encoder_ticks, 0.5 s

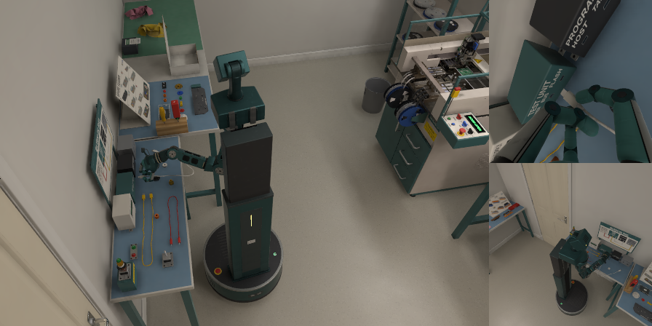R joints -62 7 101 38 -38 145, 255 488 925, 4 59 -80, -10 -80 -59, 27, tips 0 30 106, 15 9 137, -15 9 136. Torso joints 725. Base. Camera -1234 347 2606, 63 -19 -75, -30 -95 -1
1346,2124,3193,2475,1613,3694,27,0,30,106,15,9,137,-15,9,136,725,0,0,2048

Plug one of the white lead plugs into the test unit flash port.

1314,2168,3110,2392,1641,3744,23,0,29,107,-14,-8,106,13,-7,106,725,0,0,2048
